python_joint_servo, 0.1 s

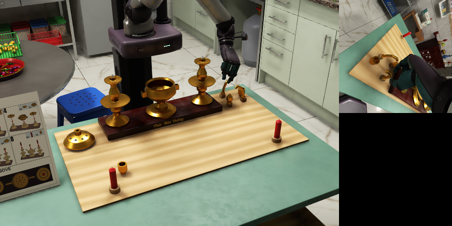R joints -17 53 49 115 85 -73 -63, 374 269 94, 1 -31 -95, 100 3 0, 11, tips 15 29 125, 15 65 126, 6 43 74, -10 40 66, -21 39 60. Torso joints 727. Base. Camera 1680 -517 809, -80 32 -50, 39 92 -3
arm.servo_j([-0.304, 0.930, 0.860, 2.014, 1.484, -1.282, -1.104])
arm.gripper.move(0.011)
arm.move_thumb(0.015, 0.029, 0.125)
arm.move_index(0.015, 0.065, 0.126)
arm.move_middle(0.006, 0.043, 0.074)
arm.move_ring(-0.010, 0.040, 0.066)
arm.move_little(-0.021, 0.039, 0.060)
torso.move(0.727)
base.move(0.000, 0.000, 0.000)

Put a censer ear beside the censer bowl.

arm.servo_j([-0.321, 0.971, 0.835, 2.008, 1.446, -1.281, -1.070])
arm.gripper.move(0.005)
arm.move_thumb(0.015, 0.032, 0.125)
arm.move_index(0.015, 0.059, 0.126)
arm.move_little(-0.021, 0.039, 0.059)
